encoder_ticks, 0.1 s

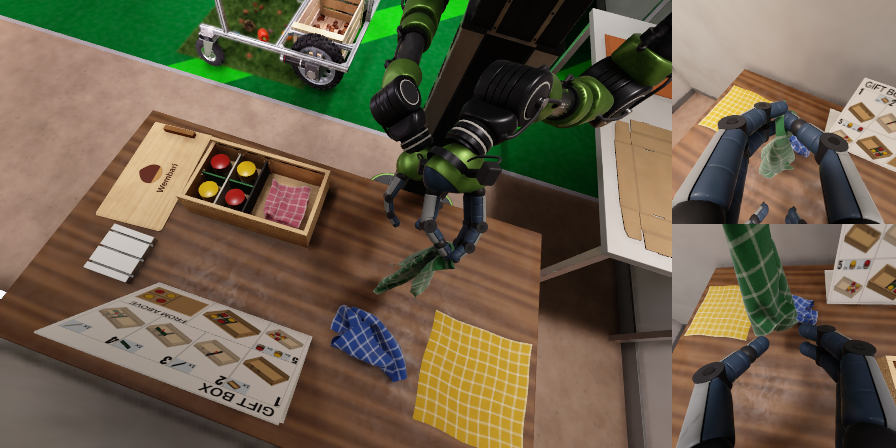R joints -3 -25 114 58 -59 45, 458 -104 251, 77 16 -62, 19 -98 -3, 32, tips 0 -25 145, 12 24 146, -12 24 146. L joints -44 5 109 -24 -54 137, 564 -55 396, 77 31 -56, 37 -93 0, 0, tips 0 3 146, 12 -4 146, -12 -6 147. Torso joints 843. Base. Camera 776 -191 813, -41 -8 -91, -34 94 7
2014,1765,3349,2711,1373,2561,32,0,-25,145,12,24,146,-12,24,146,1543,2106,3293,1781,1436,3612,0,0,3,146,12,-4,146,-12,-6,147,843,0,0,2048

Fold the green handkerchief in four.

2014,1765,3349,2711,1373,2561,32,0,-25,145,12,24,147,-12,25,147,1543,2106,3293,1781,1436,3612,0,0,-17,134,12,11,139,-12,11,139,843,0,0,2048
